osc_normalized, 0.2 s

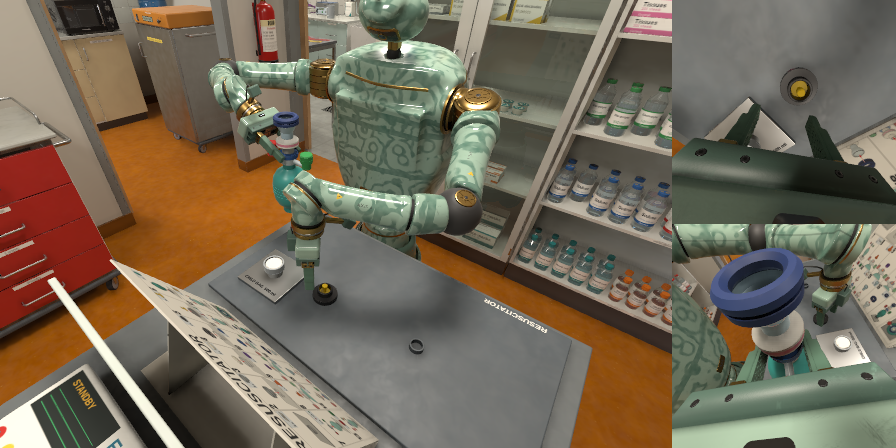R 409 -78 263, -3 86 -51, 100 4 0, 45. L 537 110 73, 0 0 -100, 77 63 0, 64. Base. Camera 925 489 625, -62 -49 -61, -63 77 2

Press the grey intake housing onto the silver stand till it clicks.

[0.000, 0.000, 0.000, 0.000, 0.000, 0.000, 0.29, 0.032, -0.155, 0.031, 0.001, 0.003, -0.214, -0.17, 0.000, 0.000, 0.000]
